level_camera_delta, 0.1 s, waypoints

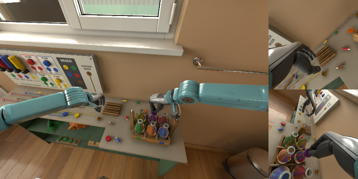R 110 458 319, 0 100 1, -76 0 65, 0, tips 15 41 125, 22 51 126, 4 51 126. L -199 489 365, 0 100 0, -14 0 -99, 35, tips 15 -22 124, 21 -72 126, 4 -72 126. Base. Camera 640, 0 69 72, 100 0 0

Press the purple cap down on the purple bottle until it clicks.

R500508500499500499500t503521490i498485493m500493496 L500500500500500500499t500500500i500500500m500499500 B500501500
